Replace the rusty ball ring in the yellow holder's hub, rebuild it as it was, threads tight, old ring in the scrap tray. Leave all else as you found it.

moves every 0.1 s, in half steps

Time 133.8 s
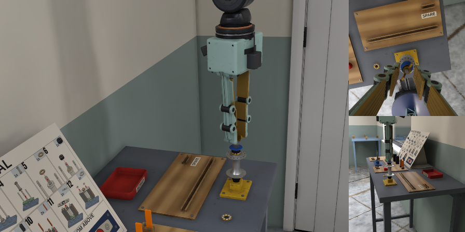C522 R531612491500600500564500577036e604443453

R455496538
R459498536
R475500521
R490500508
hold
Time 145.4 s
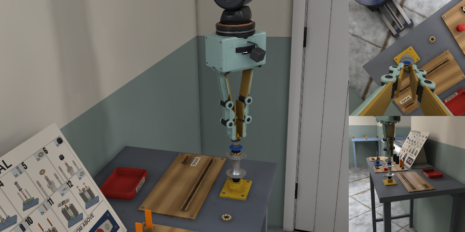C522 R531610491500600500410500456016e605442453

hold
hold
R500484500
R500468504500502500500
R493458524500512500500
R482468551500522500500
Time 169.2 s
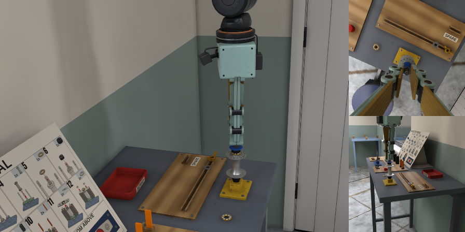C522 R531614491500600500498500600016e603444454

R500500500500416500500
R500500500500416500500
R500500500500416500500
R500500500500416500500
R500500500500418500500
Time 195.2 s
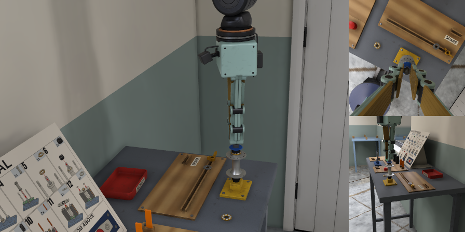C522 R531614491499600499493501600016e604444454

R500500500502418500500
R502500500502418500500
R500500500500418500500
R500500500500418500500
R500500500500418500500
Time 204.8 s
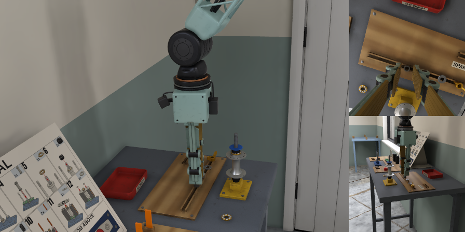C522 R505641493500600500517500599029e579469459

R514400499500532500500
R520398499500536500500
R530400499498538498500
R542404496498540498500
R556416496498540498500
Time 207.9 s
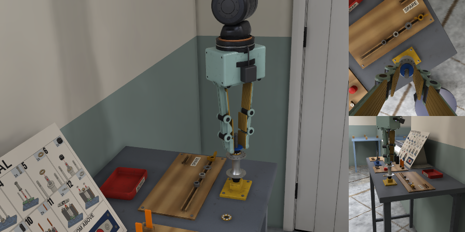C522 R531619491500600500588500547032e601446455

R500462500
R500440500500510500500
R496436498500520500500
R472444493500530500500
R442466490500534500500
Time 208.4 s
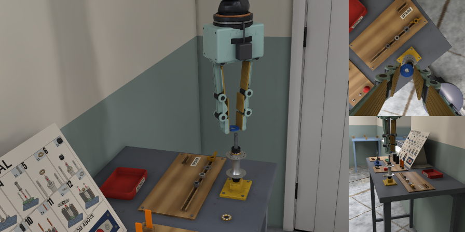C522 R528604490499600500595501532032e607441451

R419504485500536498500
R411540483500536498500
R417568483500536502500
R432586489500536504500
R448598492500536506500
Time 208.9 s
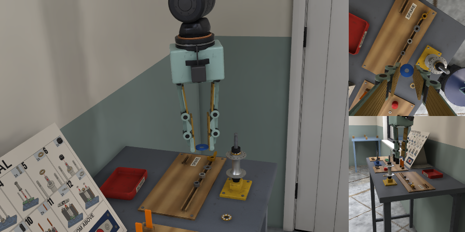C522 R508618487502600500600498500032e590454451

R460604493500536506500
R474604495500536504500
R484602497502536504500
R492588498502532504500
R498566498502526504500
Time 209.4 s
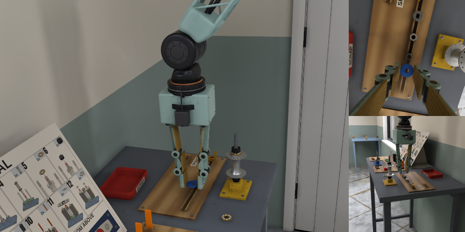C522 R503642486501600500595499469032e576470455

R500540498500516502500
R500522500500506502513
R500510500
hold
hold
R500500500
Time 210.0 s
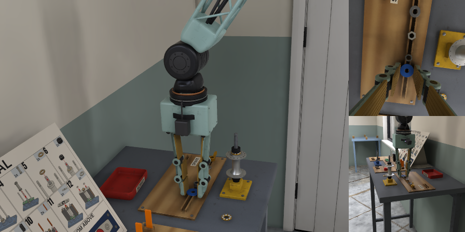C522 R503647485500600500594500465032e574473456

hold
hold
hold
hold
hold
R500484500
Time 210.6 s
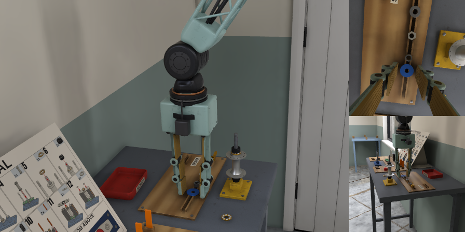C522 R502647486500600500594500465046e574473456

R500464500500500500488
R504432500500504500500
R508410502500510500500
R516396503500514498500
R524394505498516498500
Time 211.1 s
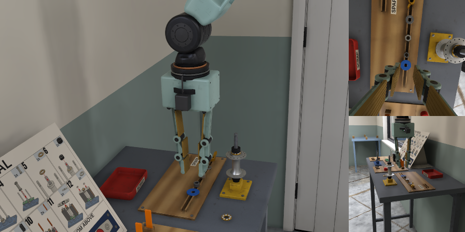C522 R504628486499600501591501459034e583461453

R536398507498516498500
R550400510500516498500
R567412514500516498500
R581430517498518496500
R591462519498518496500
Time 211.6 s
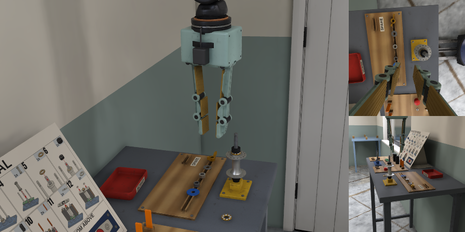C522 R519604489499600500584501446034e602444450

R587496519498516496500
R560540512500516496500
R526570507500516496500
R504578500500514496500
R500564500500512498500
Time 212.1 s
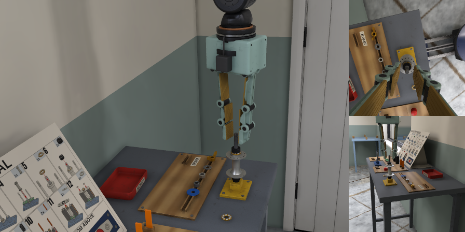C522 R531614491500600500575500434034e604444454

R502542498
R500524500
R500508500
hold
R500500500500500500478
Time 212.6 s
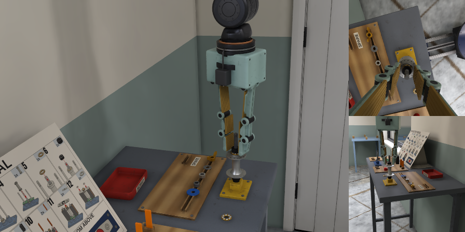C522 R531620491500600500573500432034e600447455

hold
hold
hold
hold
hold
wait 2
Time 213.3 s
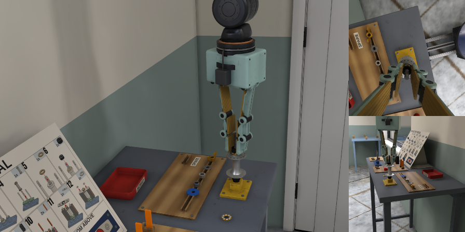C522 R531620491500600500573500432020e600447455

R500500500500466500500
R500500500500432500500
R500500500500418500500
R500500500500416500500
R500500500500416500500
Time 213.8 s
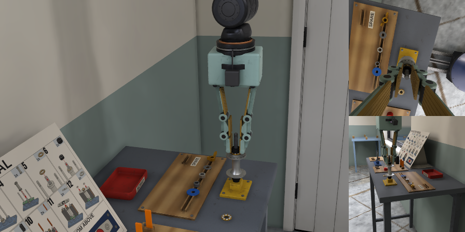C522 R531620491500600500598500480020e600447455

R500500500500416500500
R500500500500416500500
R500500500500418500500
R500500500500418500500
R500500500500416500500
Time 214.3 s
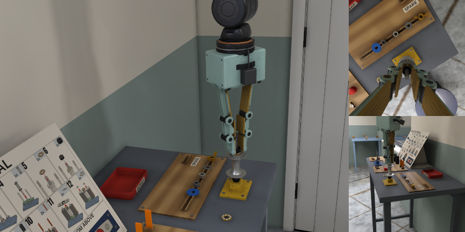C522 R531620491500600500584500554020e600447455

R500500500500416500500
R500500500500416500500
R500500500500416500500
R500500500500416500500
R500500500500418500500
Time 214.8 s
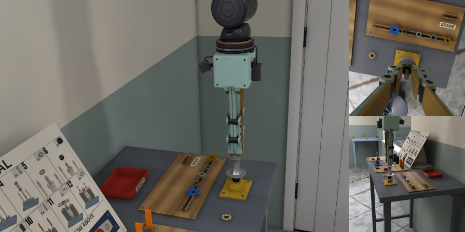C522 R531620491500600500522500597020e600447455

R500500500500418500500
R500500500500416500500
R500500500500416500500
R500500500500416500500
R500500500500418500500
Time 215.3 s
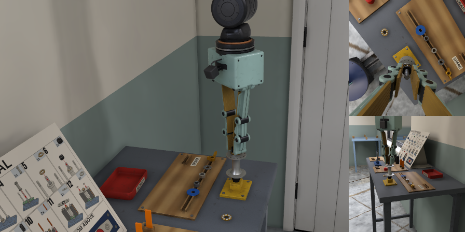C522 R531620491500600500448500586020e600447455

R500500500500418500500
R500500500500416500500
R500500500500416500500
R500500500500416500500
R500500500500416500500
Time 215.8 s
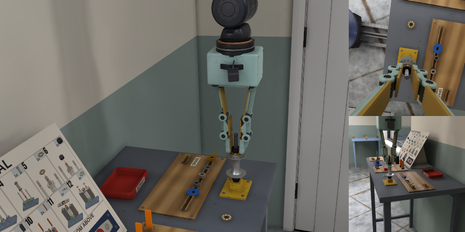C522 R531620491500600500406500533020e600447455

R500500500500416500500
R500500500500416500500
R500500500500416500500
R500500500500418500500
R500500500500418500500
